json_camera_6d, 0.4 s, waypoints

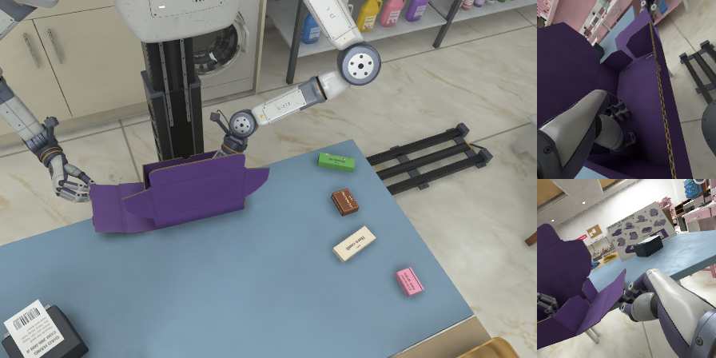R -475 29 1162, 88 41 25, -10 66 -74, 0, tips 14 41 124, 21 52 126, 4 51 125, -12 52 122, -28 54 109. L -150 33 1209, -2 68 73, 71 -51 49, 26, tips 15 -26 124, 21 -67 126, 4 -67 126, -12 -68 121, -28 -70 109. Base. Camera 1856, 9 -57 -81
{"right": {"position": [-0.475, 0.029, 1.162], "rotation": [0.469, -0.626, -0.623, -0.096, 0.665, -0.741], "gripper": 0.000, "thumb": [0.014, 0.041, 0.124], "index": [0.021, 0.052, 0.126], "middle": [0.004, 0.051, 0.125], "ring": [-0.012, 0.052, 0.122], "little": [-0.028, 0.054, 0.109]}, "left": {"position": [-0.150, 0.033, 1.209], "rotation": [-0.703, -0.528, 0.476, 0.711, -0.506, 0.489], "gripper": 0.026, "thumb": [0.015, -0.026, 0.124], "index": [0.021, -0.067, 0.126], "middle": [0.004, -0.067, 0.126], "ring": [-0.012, -0.068, 0.121], "little": [-0.028, -0.070, 0.109]}, "base": [0.000, 0.000, 0.000]}

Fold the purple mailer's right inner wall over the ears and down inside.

{"right": {"position": [-0.457, 0.010, 1.132], "rotation": [0.476, -0.843, -0.250, 0.256, 0.405, -0.878], "gripper": 0.014, "thumb": [0.015, 0.032, 0.124], "index": [0.021, 0.064, 0.125], "middle": [0.004, 0.062, 0.125], "ring": [-0.012, 0.062, 0.122], "little": [-0.028, 0.064, 0.109]}, "left": {"position": [-0.150, 0.037, 1.215], "rotation": [-0.705, -0.528, 0.472, 0.708, -0.502, 0.496], "gripper": 0.026, "thumb": [0.021, -0.026, 0.125], "index": [0.021, -0.068, 0.125], "middle": [0.004, -0.067, 0.125], "ring": [-0.013, -0.068, 0.121], "little": [-0.028, -0.070, 0.109]}, "base": [0.000, 0.000, 0.000]}
